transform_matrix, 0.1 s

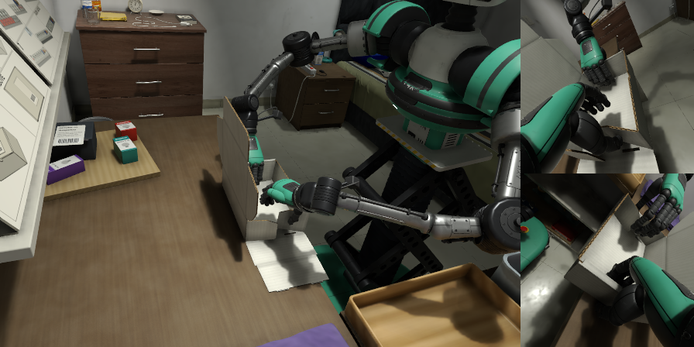R 479 -127 779, 4 -9 -100, 0 100 -9, 30, tips 15 24 124, 21 68 125, 4 69 125, -12 70 121, -28 72 109. L 461 70 816, -3 -26 -97, -22 94 -24, 55, tips 16 -13 125, 21 -83 125, 4 -83 125, -12 -83 122, -27 -85 109. Base. Camera 823 692 1402, -34 -75 -56, -93 34 11
right matrix: -0.999 0.003 0.040 0.479 0.000 0.996 -0.086 -0.127 -0.040 -0.086 -0.996 0.779; gripper: 0.030; thumb: 0.015 0.024 0.124; index: 0.021 0.068 0.125; middle: 0.004 0.069 0.125; ring: -0.012 0.070 0.121; little: -0.028 0.072 0.109
left matrix: -0.974 -0.225 -0.033 0.461 -0.209 0.943 -0.257 0.070 0.089 -0.244 -0.966 0.816; gripper: 0.055; thumb: 0.016 -0.013 0.125; index: 0.021 -0.083 0.125; middle: 0.004 -0.083 0.125; ring: -0.012 -0.083 0.122; little: -0.027 -0.085 0.109
base: 0.000 0.000 0.000

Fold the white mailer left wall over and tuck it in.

right matrix: -0.999 0.002 0.038 0.478 -0.002 0.995 -0.099 -0.129 -0.038 -0.099 -0.994 0.772; gripper: 0.034; index: 0.022 0.076 0.127; middle: 0.004 0.070 0.125; ring: -0.012 0.069 0.121
left matrix: -0.922 -0.372 0.109 0.461 -0.386 0.858 -0.340 0.098 0.033 -0.356 -0.934 0.831; gripper: 0.057; thumb: 0.016 -0.012 0.125; index: 0.021 -0.083 0.126; middle: 0.004 -0.083 0.126; ring: -0.012 -0.084 0.122
